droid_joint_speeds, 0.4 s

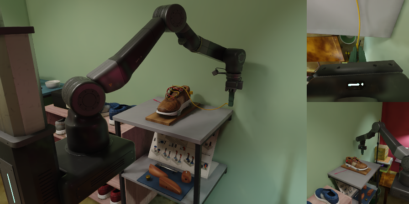R joints 22 63 47 0 71 -120, 668 -319 879, 0 0 -100, 99 13 0, 5. Torso joints 451. Base. Camera -422 -623 1253, 78 54 -32, 57 -82 -3

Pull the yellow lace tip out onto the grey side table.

[-0.18, 0.04, 0.28, 0.00, -0.32, 0.12, 1.00, 0.000, 0.000, 0.000, 0.000]
